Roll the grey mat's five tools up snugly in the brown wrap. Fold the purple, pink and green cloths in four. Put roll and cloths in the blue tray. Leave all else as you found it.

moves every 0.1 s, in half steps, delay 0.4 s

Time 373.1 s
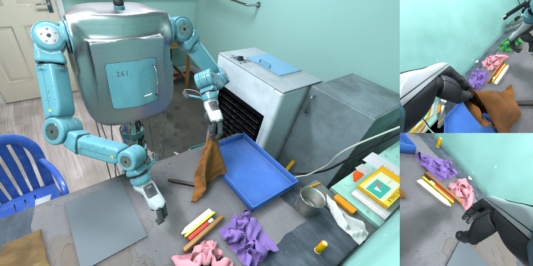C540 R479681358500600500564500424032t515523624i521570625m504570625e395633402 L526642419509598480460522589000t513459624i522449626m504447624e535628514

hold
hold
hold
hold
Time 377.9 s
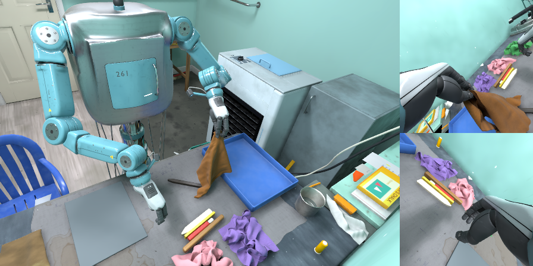C540 R479681358500600500564500424032t515523624i521570625m504570625e395633402 L531637417511596474461528588000t513459624i522449626m504447624e537626515

Re490460453
Re493456455
Re498454458
Re502454460
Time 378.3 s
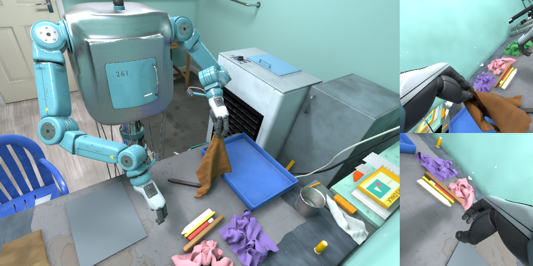C540 R479681358500600500564500424032t515523624i521570625m504570625e393630398 L531637417511596474461528588000t513459624i522449626m504447624e537626515

Re504452464
Re508452465
R502498501500500500500e513450468
Re516450472
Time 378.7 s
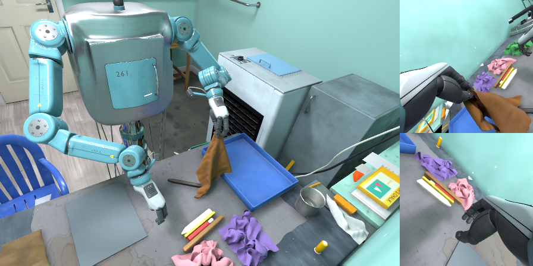C540 R479681358500600500564500424032t515523624i521570625m504570625e392621388 L531637417512596474461528588000t513459624i522449626m504447624e537626515

Rt500499500i500501500m500501500e518448476
R502492508500504500500t500498500i500502500m500502500e516462484 L512488502498500499500
R507480520500510500500e512482495 L528474507497500498500
R513468537498516499500e513496501 L547458510493500496500
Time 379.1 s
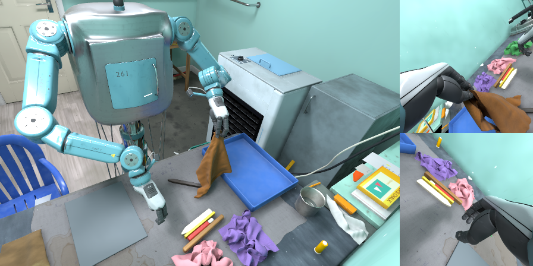C540 R479681358500600500564500424032t515523624i521570625m504570625e393611381 L531637417512596475461528588000t513459624i522449626m504447624e537626515

R522458551498520499500e522498506 L563444515490500497500
R528450564497526498500e536500509 L572438515490500497500
R533446571497530498500e550502517 L574434516490500497500
R535450580497532498500e564506525 L566440514491500495500
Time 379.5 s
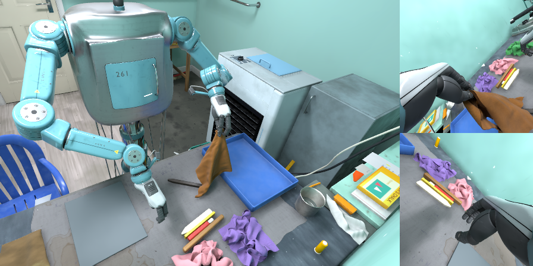C540 R479680359500600500563500422034t515522624i521572625m504572625e396603377 L532635417512596474461529587000t513459624i522449626m504447624e538624516

R538452583497534498500e577506534 L558448512491500495500
R539460586496536500500e585508545 L541464509493500496500
R541464585494538499500 L524480507
R541470585493536501500 L511492501
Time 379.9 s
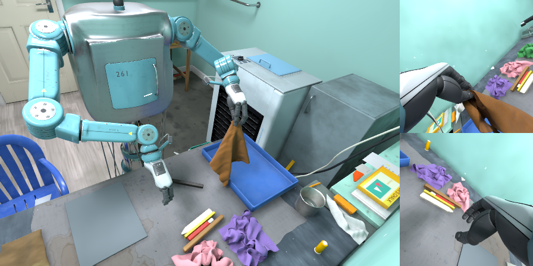C540 R485670372502600497546497411036t515522624i521572625m504572625e403603379 L548622420514593467462536585000t513459624i522449626m504447624e545614523

R542476581495534502500e587500574
R537484569496528500500e575492567
R528490552496522500500e555492556
R516494532497514501500
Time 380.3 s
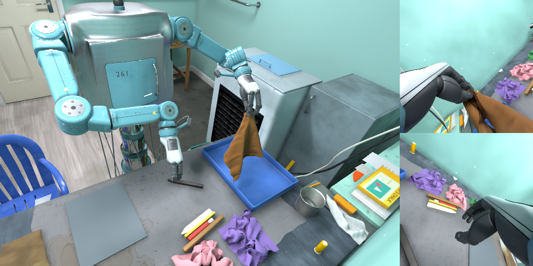C540 R494660390502600494522493403036t515522624i521572625m504572625e420605388 L557613422517591463463541583000t513459624i522449626m504447624e548608527

hold
hold
hold
hold
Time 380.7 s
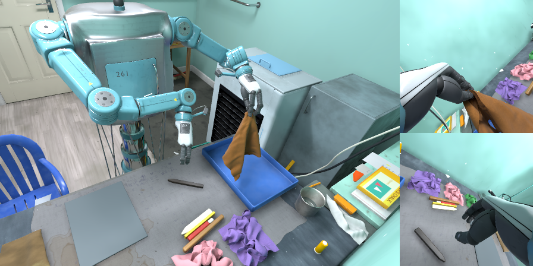C540 R501657404500599489501489401036t515522624i521572625m504572625e436604402 L557613422517591463463541583000t513459624i522449626m504447624e548608527

hold
R500504500e496514503 L500504500
R501516498e492542509 L500516500e501510503
R501532498e490568513 L500530500e503526502
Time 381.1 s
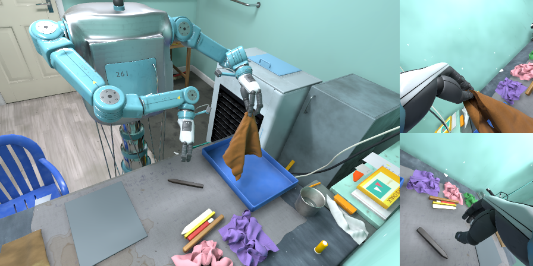C540 R502656406500599489498489401036t515522624i521572625m504572625e438604405 L557613422517591463463541583000t513459624i522449626m504447624e548608527

R500544500e491582516 L500544500e503542499
R500554500500500500500e491586516 L501554498e500550500
R500556500e495572509 L501554498e499550502
R500552500e503550495 L500550500e499548502
